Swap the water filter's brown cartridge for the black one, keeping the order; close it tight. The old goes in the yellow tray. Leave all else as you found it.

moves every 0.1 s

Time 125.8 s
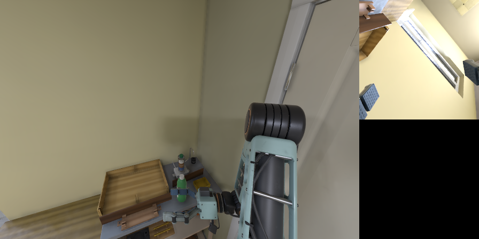C523 R485618323401508506491456410138e547526305

hold
B505501500
B518504500
B533508500
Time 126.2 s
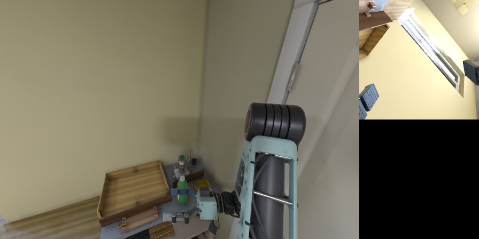C522 R484618323401508506491457410138e547526304

B542510500
B542510501
B533508501
B518504500
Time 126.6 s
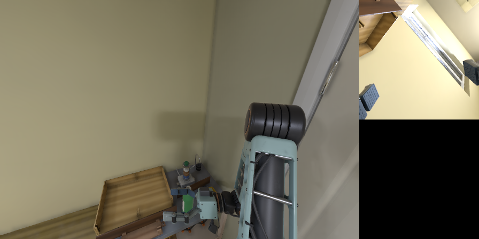C523 R485618323401508506491456411138e547526304

hold
hold
hold
hold
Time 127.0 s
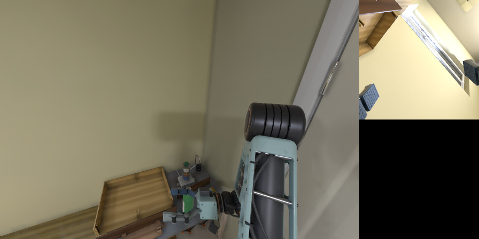C523 R485618323401508506491456410138e546526305

hold
hold
R497501504500500497460
R495501510499500494460
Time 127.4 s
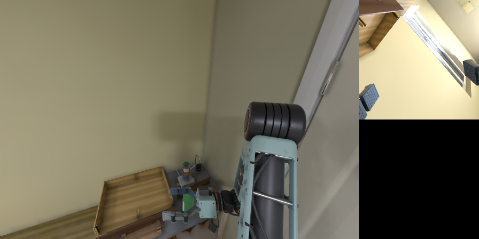C523 R484618324401511506490456411137e546525304

R497502519498501490460
R502502527498502486460
R507502533498502483460
R509502535498502482460
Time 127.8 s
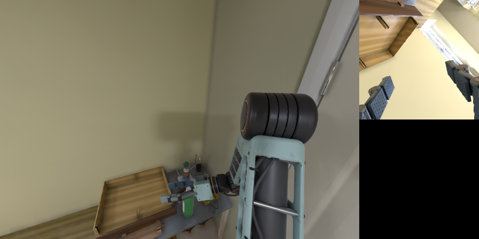C523 R485619336406533507479457412086e538518296

R510502535498502481460
R512501536498502481463
R513501536498502481500
R513501536498502481500
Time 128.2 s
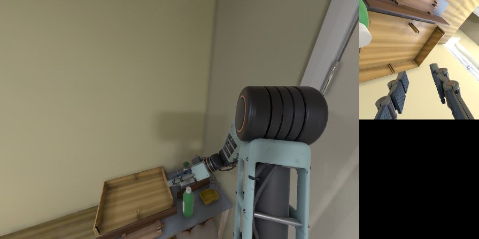C523 R490620352419558507465462414042e533515290

R513501536498503481500
R513501536498503481500
R513501535497502481500
R513501535497502481500
